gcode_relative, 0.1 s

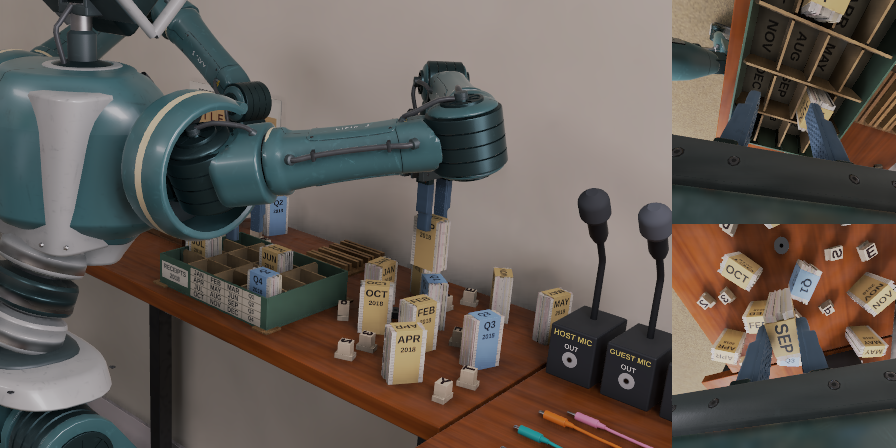R 438 -294 986, 0 -1 -100, 100 -8 0, 26. L 316 -11 926, 1 0 -100, 99 10 1, 49. Base. Camera -620 -1021 1377, 72 63 -30, 67 -74 5

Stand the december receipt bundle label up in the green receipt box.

T1 G91 G1 X-12.2 Y27.2 Z-0.7 A-0.2 B0.2 C0.5 S16.5
T2 G91 G1 X11.3 Y27.0 Z-2.6 A0.3 B0.0 C2.1 S49.0
